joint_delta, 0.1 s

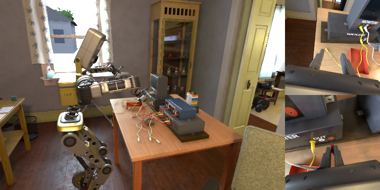R joints 97 0 -115 80 -123 65 96, 565 46 862, 66 -1 -76, -1 -100 0, 10. L joints 110 97 -102 123 -99 49 15, 454 366 999, 74 -20 -64, -26 -96 0, 47. Torso joints 350. Base. Camera 27 -1261 1409, 33 89 -31, 94 -34 2

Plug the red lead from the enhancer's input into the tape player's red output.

R499499500497499498498498
